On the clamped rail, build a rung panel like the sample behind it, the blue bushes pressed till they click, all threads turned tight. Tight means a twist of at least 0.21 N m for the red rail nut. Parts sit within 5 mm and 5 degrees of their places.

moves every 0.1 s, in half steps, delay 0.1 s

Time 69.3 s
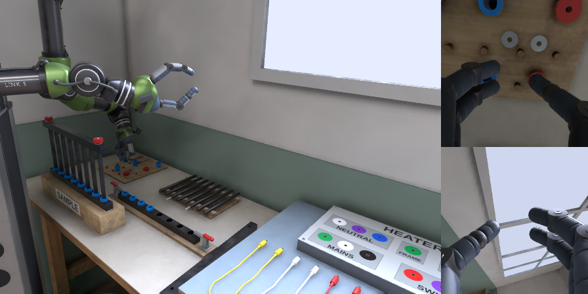C520 R483530451591475533476403491030t500476646i512523647m488523647e347522401 L397638585497600502574503433029t500524645i512477647m488477647e367547519

L470530504
hold
L496506499499500502500
L498500499
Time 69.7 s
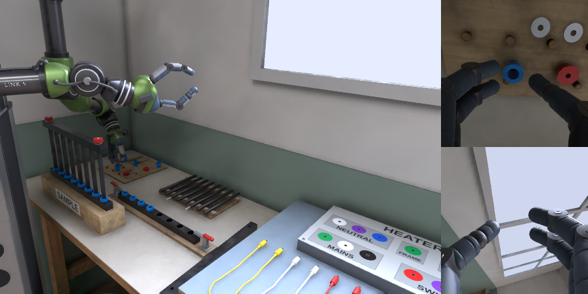C520 R483530451591475533476403491030t500476646i512523647m488523647e347522401 L390642586501600500575500434029t500524645i512477647m488477647e368547522

hold
hold
hold
L498512499
L498522496500498500500
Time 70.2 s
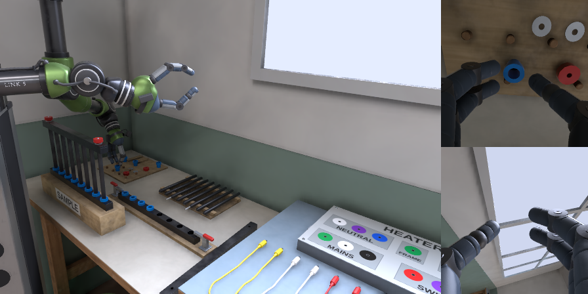C520 R483530451591475533476403491030t500476646i512523647m488523647e347522401 L389642586500600500575500434029t500524645i512477647m488477647e368547522

L500528497
L498524499
L500516500
hold
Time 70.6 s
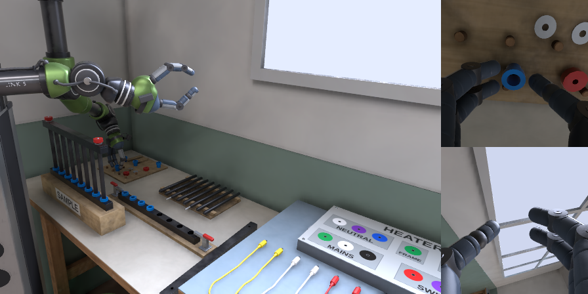C520 R483530451591475533476403491030t500476646i512523647m488523647e347522401 L389647586500600500576500435029t500524645i512477647m488477647e368547524

hold
hold
Lt500497500i500504500m500504500
Lt500490500i500511500m500511500
Lt500494498i500505498m500506498
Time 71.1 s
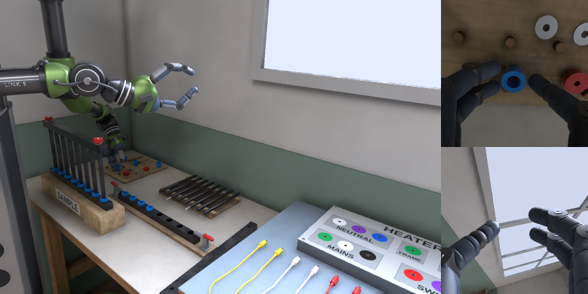C520 R483530451591475533476403491030t500476646i512523647m488523647e347522401 L389648586500600500576500435026t500522645i512479647m488479647e369547524

Lt500499500i500502500m500503500
Lt500494498i500505498m500505498
Lt500483494i500514496m500514496
Lt500473487i500522491m500521491
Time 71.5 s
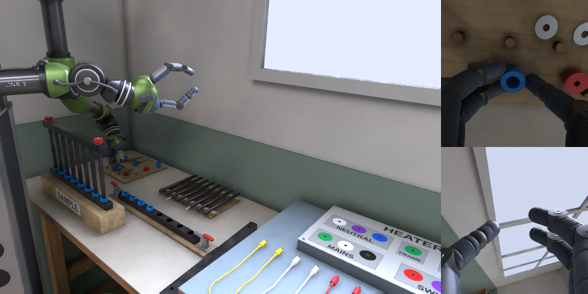C520 R483530451591475533476403491030t500476646i512523647m488523647e347522401 L389648586500600500576500435017t500518645i512483646m488484646e369547524

Lt500473486i500522490m500522490
L500494500i500523490
L500468500t500475487
L508440499502502501500
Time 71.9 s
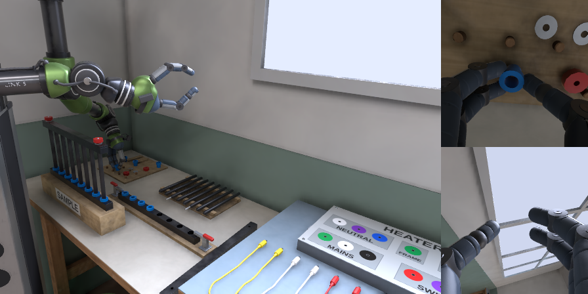C520 R483530451591475533476403491030t500476646i512523647m488523647e347522401 L389647586500600500576500435014t500515644i512483646m488485646e368547524

L538432495501506506500
L573442490501510508500
L603468482500512510500
L617488472500514510500
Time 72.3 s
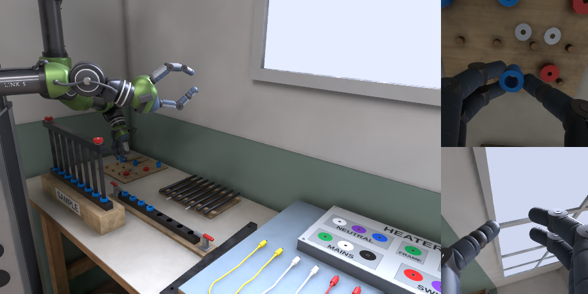C520 R483530451591475533476403491030t500476646i512523647m488523647e347522401 L397636585496600501573503432014t500515644i512483646m488485646e367547519

L621500460500514507500
L619504449500514507500
L613504437501514506500
L608502429501514506500
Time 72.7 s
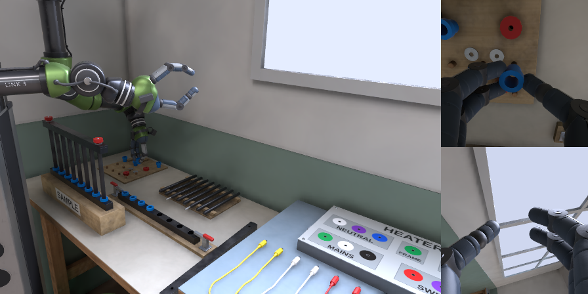C520 R483531451591475533476403491030t500476646i512523647m488523647e347522401 L418636578490599502566508425014t500515644i512483646m488485646e367547523

L601502419500512503500
L594500412499512502500
L587500404499510502500
L580500400497510500500
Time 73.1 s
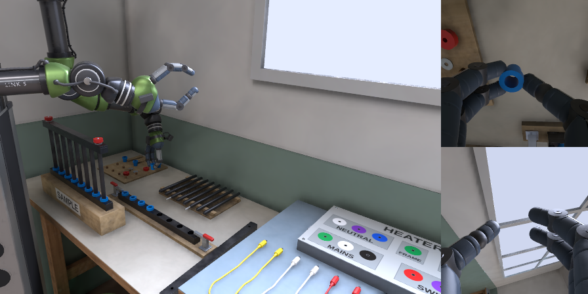C520 R483531451591475533476403491030t500476646i512523647m488523647e347522401 L436636563487599504560511420014t500515644i512483646m488485646e369547527

L570500393497510500500
L564500388497510500500t500476488i500524489
L554498384497510500500
L547498381497508500500
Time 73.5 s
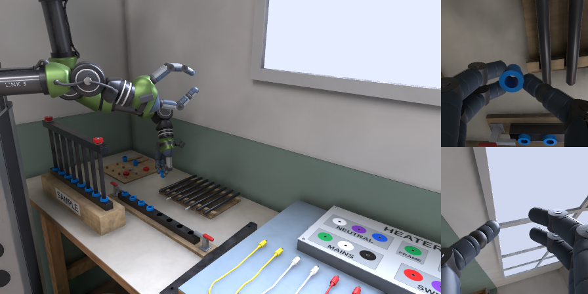C520 R483531451591475533476403491030t500476646i512523647m488523647e347522401 L449636544486599504554511417014t500515644i512483646m488485646e372547528

L539498378494508501500
L531498375494508501500
L523498374494510501500
L515496374494510501500
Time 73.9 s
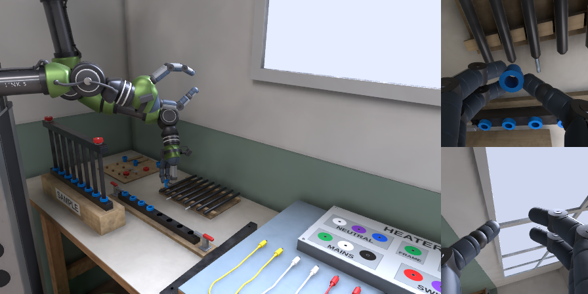C520 R483531451591475533476403491030t500476646i512523647m488523647e347522401 L456635522485599503549510414014t500515644i512483646m488485646e376547527

L508496374494508501500
L499496372493508503500
L491496374493508503500
L486498380493508503500
